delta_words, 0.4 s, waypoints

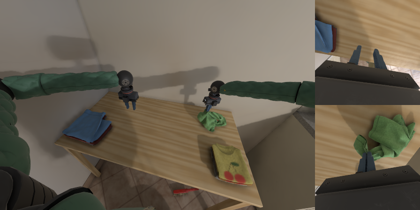R 396 603 630, -2 100 1, 98 1 19, 2. L -176 493 537, 0 100 0, 96 0 -26, 36. Base. Camera 1554, 0 66 75, 100 0 0

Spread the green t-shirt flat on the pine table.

R left 14 up 67 near 2 tipaway 2 cw 5 tipleft 2 close 2 L right 0 B500500500
